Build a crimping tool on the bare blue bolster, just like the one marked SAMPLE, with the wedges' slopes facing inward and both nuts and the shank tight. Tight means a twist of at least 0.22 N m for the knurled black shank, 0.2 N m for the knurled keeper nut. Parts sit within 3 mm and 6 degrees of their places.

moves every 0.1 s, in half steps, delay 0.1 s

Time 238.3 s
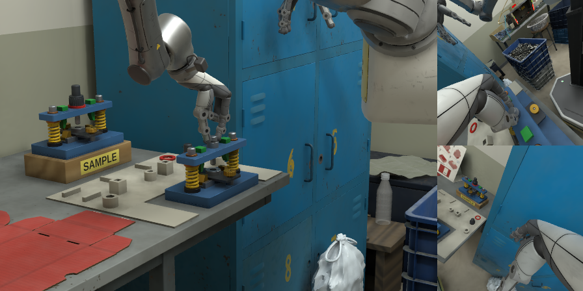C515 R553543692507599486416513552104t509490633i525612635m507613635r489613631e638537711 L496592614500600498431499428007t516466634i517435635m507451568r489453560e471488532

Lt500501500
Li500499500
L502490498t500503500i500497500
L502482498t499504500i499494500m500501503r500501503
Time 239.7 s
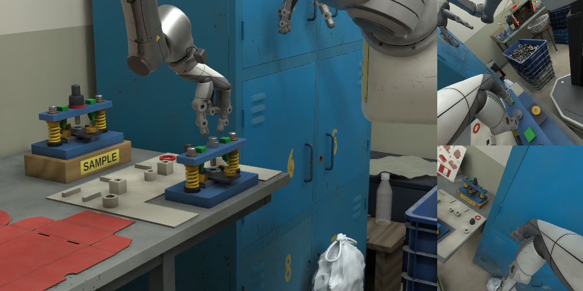C515 R553543692507599486416513552104t509490633i525612635m507613635r489613631e638537711 L496588614500600498431498428017t515472634i516426636m507452578r489456571e471484531

Lt495532498i501472498
Lt496523496i501480496
Lt498512497
hold
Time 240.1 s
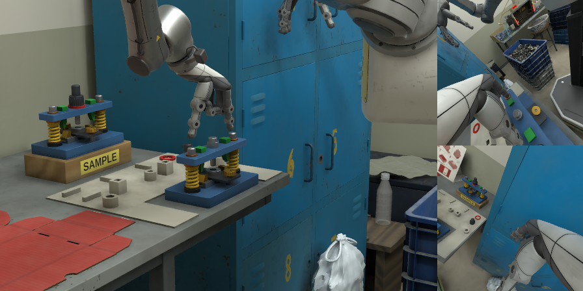C515 R553543692507599486416513552104t509490633i525612635m507613635r489613631e638537711 L496588614500600498431499428068t509507633i516394636m507452580r489456571e471485531

hold
hold
Le507488513
Le518468525
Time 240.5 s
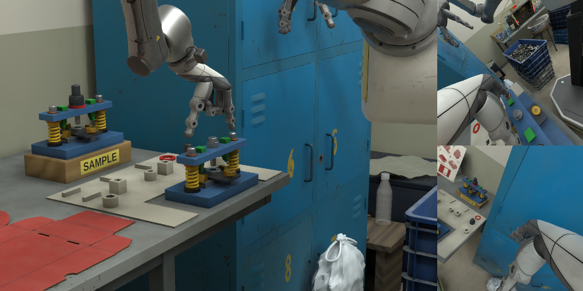C515 R553543692507599486416513552104t509490633i525612635m507613635r489613631e638537711 L496588614500600498431499428072t509511633i516392636m507452580r489456571e472483532

L503498497e524460534
Le526460535
Le527462537
Le529464539
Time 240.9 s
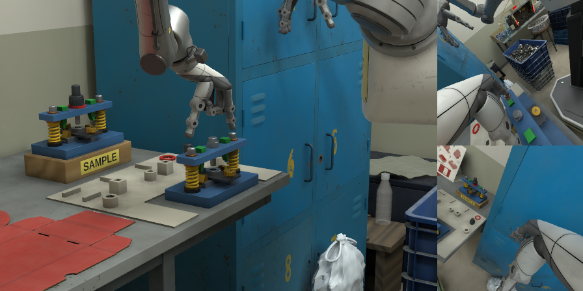C515 R553543692507599486416513552104t509490633i525612635m507613635r489613631e638537711 L497588614500600498431499428072t509511633i516392636m507452580r489456571e477475539

Le532464542
Le537466547
Le542466552
Le550466561
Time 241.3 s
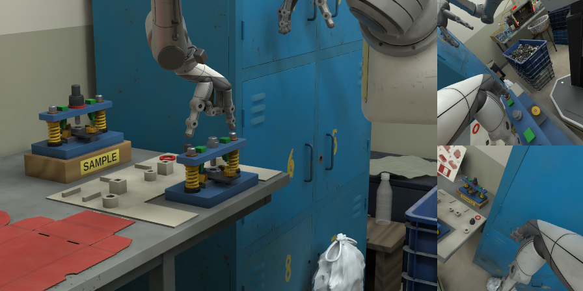C515 R553543692507599486416513552104t509490633i525612635m507613635r489613631e638537711 L497588614500600498431499428072t509511633i516392636m507452580r489456571e485467548

Le559466571
L498494502500498502500t501494501i500499500e558472567
L494482511500494502500t501491501i500503500e532482532
L489478525500486500500t502489501i500506500e502496498
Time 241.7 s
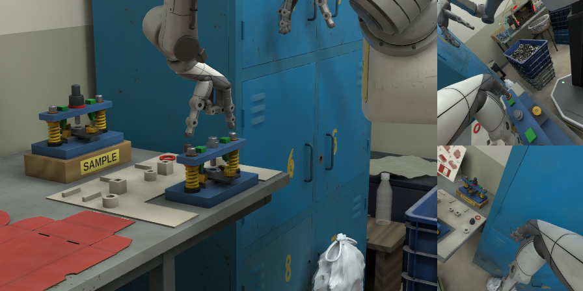C515 R553543692507599486416513552104t509490633i525612635m507613635r489613631e638537711 L496586616500600499432499426066t510505634i516393636m507452580r489456571e495461558

L479488542502476498500t502490500i500509499e478518484
L473502555502472498500t502490498i500510499e474532495
L472508559502470500500t502490495i500510496e482532510
L475510563502468500500t503490492i500510493e485534516
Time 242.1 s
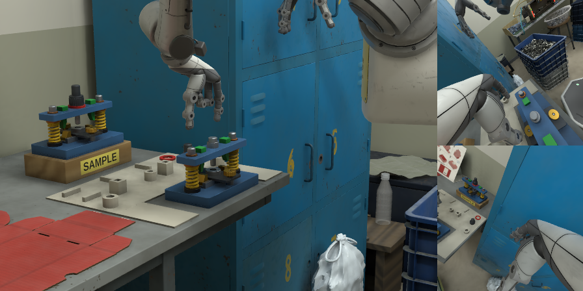C515 R553543692507599486416513552104t509490633i525612635m507613635r489613631e638537711 L490586627502600499448500415045t512491632i516407634m507452580r489456571e491466558

L475512561504468499500t502493493i500509490e485538516
L474516559504470499500t501496495i500504495e475548506
L474520557502470500500t501497496i500503495e467556501
L472522557502470500500t500499501i500502500
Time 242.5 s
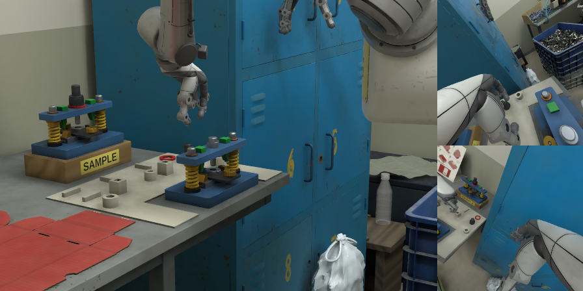C515 R553543692507599486416513553104t509490633i525612635m507613635r489613631e638537711 L485590640503600500469501405033t514483624i516416625m507452580r489456571e488474560

L472524559504470499500t500502503i500500499
L476526559504470499500t500499499i500501499
L475530555502472500500t500498500i500502499
L475534553502472500500t500500499i500500499
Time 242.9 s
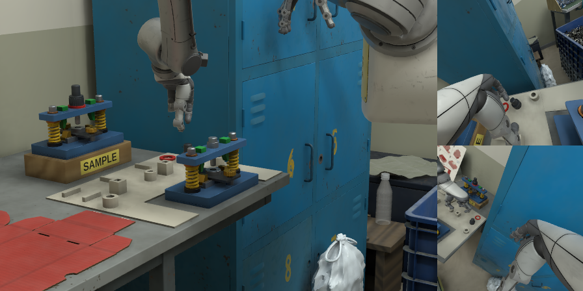C515 R553543692507599486416513552104t509490633i525612635m507613635r489613631e638537711 L479596653505600501490502401031t514483624i516418624m507452580r489456571e483487563

L477538552502474500500t500499500i500501500
L474540549502474498500t501499498i500499500
L476542548502476500500
L478544550502476500500t500499498
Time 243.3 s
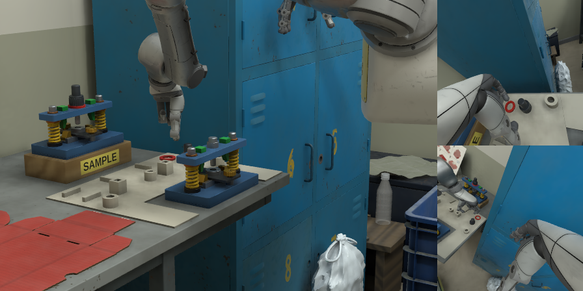C515 R553543692507599486416513552104t509490633i525612635m507613635r489613631e638537711 L475604663507600502507502400031t514482623i516418624m507452580r489456571e480501564

L478544550502474500500
L479542546502476500500e516586527
L484538536502482500500e515584519
L487532523502486502500e513568511
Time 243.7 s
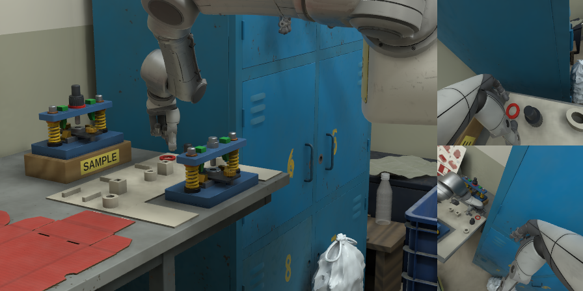C515 R553543692507599486416513553104t509490633i525612635m507613635r489613631e637537711 L470614674509600503525501403030t515481622i516417624m507452580r489456571e483521571

L492516510e508540510
L500504502500498502500e506520507
Le503510503
hold
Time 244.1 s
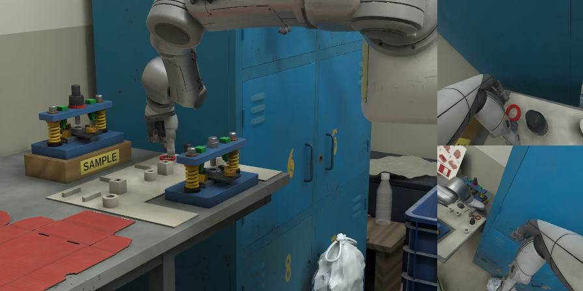C515 R553543692507599486416513552104t509490633i525612635m507613635r489613631e638537711 L469617676508600504528501404030t515481622i516417624m507452580r489456571e484526571

hold
hold
hold
L502506498
L502514498e505528503
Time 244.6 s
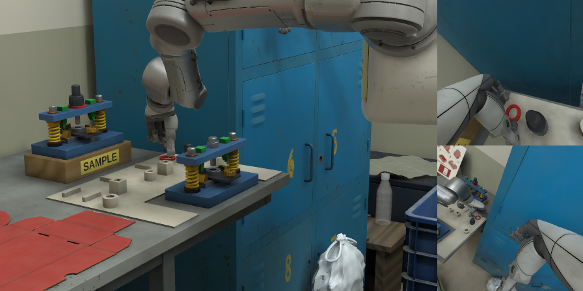C515 R553543692507599486416513552104t509490633i525612635m507613635r489613631e638537711 L469617676508600504528502404030t515481622i516417624m507452580r489456571e484526571

L502518498e506530499
L501514496e504526499
L503508495
hold
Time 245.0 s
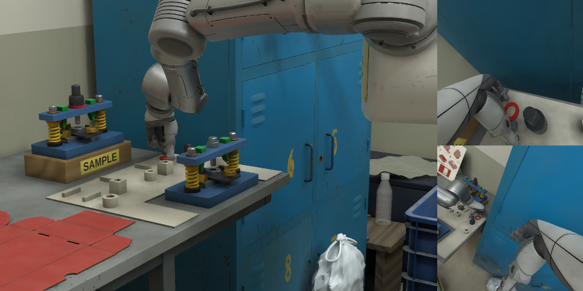C515 R553543692507599486416513552104t509490633i525612635m507613635r489613631e638537711 L469620676508600504528502404030t515481622i517417623m507452580r489456571e484531571

Li500501500
Lt500499501i500503500
Lt501495501i501506501
hold
Li500505500
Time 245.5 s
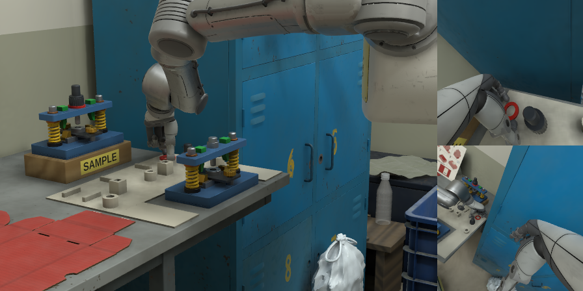C515 R553543692507599486416513552104t509490633i525612635m507613635r489613631e638537711 L469620676507600504528502404025t515478622i517421624m507452580r489456571e484531571

Lt500497500i500505500
Lt500496500i500505500
Li501505500
Lt500499500i500501500
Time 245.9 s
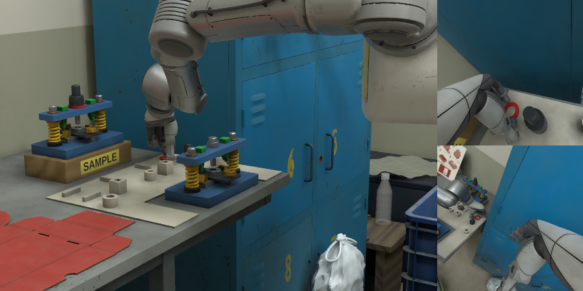C515 R553543692507599486416513552104t509490633i525612635m507613635r489613631e638537711 L469620676507600504528502404021t515476622i517425623m507452580r489456571e484531571

Lt500496500i501504499m500501499r500500499
Lm500500496r500500497
Lt500495500i500505499
L503498497i500505499m500500497r500500497
L503492497m500500497r500499497e499510494
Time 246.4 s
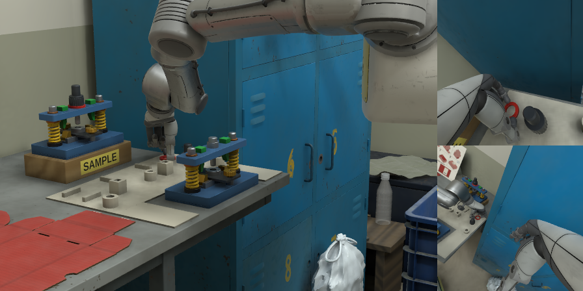C515 R553543692507599486416513552104t509490633i525612635m507613635r489613631e638537711 L469620676508600504528502404020t515475622i518425623m507453577r489456568e484531571

L502484498e496510491
L501480496t500494499i500505499e496502493
Lt501493498i501506498m500500498r500499498
L503492497t500496499i500504499m500500497r500499498
